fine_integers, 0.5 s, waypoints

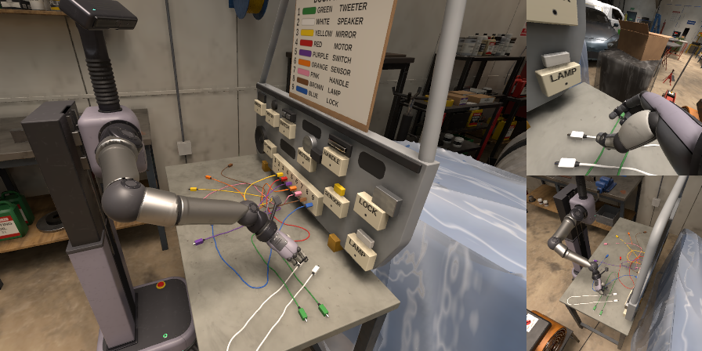R 503 -499 108, 61 12 -78, 19 -98 0, 17, tips 13 19 105, 13 60 105, 5 37 62, -8 34 55. Base. Camera 177 -981 673, 34 81 -48, 93 -37 3
50337,-49930,10847,-28943,-2739,-10162,1695,1253,1885,10468,1258,5997,10541,545,3684,6210,-827,3350,5541,0,0,0

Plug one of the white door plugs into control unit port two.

52136,-46297,7237,-27196,-7234,-9525,1667,1270,1889,10471,1254,5969,10540,542,3693,6229,-828,3357,5495,-14,2,-2
